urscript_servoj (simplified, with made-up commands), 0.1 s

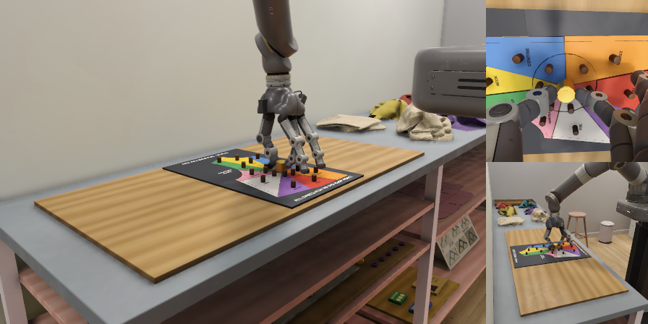R joints -41 66 -55 104 49 64 111, 583 1 50, -5 0 -100, -99 -10 5, 22, tips 0 -25 176, 30 95 176, 0 20 178, -30 95 176. Torso joints 809. Base. Camera -153 670 315, 77 -58 -26, -60 -80 -3
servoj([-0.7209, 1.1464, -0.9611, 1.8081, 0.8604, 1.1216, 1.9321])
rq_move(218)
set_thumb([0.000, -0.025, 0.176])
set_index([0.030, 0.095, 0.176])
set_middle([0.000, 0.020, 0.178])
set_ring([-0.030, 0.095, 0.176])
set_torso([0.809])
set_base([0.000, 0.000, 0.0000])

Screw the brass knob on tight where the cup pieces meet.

servoj([-0.7381, 1.1796, -1.0008, 1.8079, 0.8956, 1.1761, 2.1369])
rq_move(242)
set_thumb([0.000, -0.014, 0.172])
set_index([0.030, 0.095, 0.177])
set_middle([0.000, 0.004, 0.171])
set_base([0.000, 0.000, 0.0002])
